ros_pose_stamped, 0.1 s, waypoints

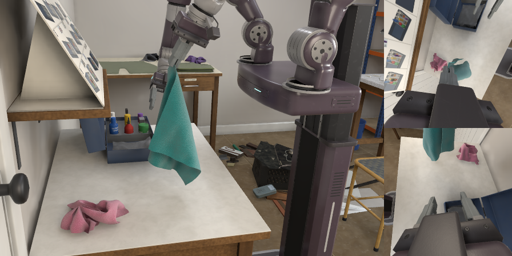R 417 -124 190, 22 68 -70, 96 0 30, 60. L 424 129 396, 42 -24 -87, -91 -13 -40, 2. Base. Camera 612 1099 574, -23 -91 -35, -97 23 3
right_pose: {position: {x: 0.4165, y: -0.1244, z: 0.1902}, orientation: {x: -0.613, y: -0.688, z: -0.356, w: 0.157}}
right_gripper: {position: 0.0596}
left_pose: {position: {x: 0.4238, y: 0.1290, z: 0.3964}, orientation: {x: -0.709, y: 0.659, z: -0.244, w: 0.056}}
left_gripper: {position: 0.0019}
base: {forward: 0.0000, left: 0.0000, turn_left: 0.000}

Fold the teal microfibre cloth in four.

right_pose: {position: {x: 0.4170, y: -0.1249, z: 0.1900}, orientation: {x: -0.616, y: -0.687, z: -0.354, w: 0.150}}
left_pose: {position: {x: 0.4245, y: 0.1283, z: 0.3961}, orientation: {x: -0.709, y: 0.659, z: -0.244, w: 0.056}}
left_gripper: {position: 0.0033}
base: {forward: 0.0001, left: -0.0002, turn_left: 0.000}
